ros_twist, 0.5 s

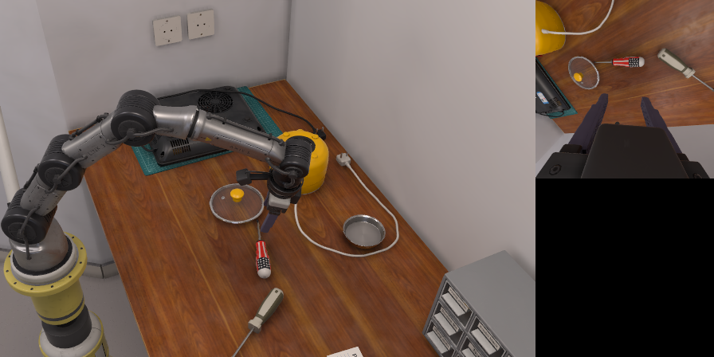R 461 -165 989, -4 34 -94, -49 -83 -28, 52. Camera 56 -957 1934, 33 65 -69, 90 -42 3

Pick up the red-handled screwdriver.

twist: {linear: {x: 0.004, y: 0.022, z: -0.116}, angular: {x: 0.58, y: 0.37, z: -0.95}}
gripper: {position: 0.052}
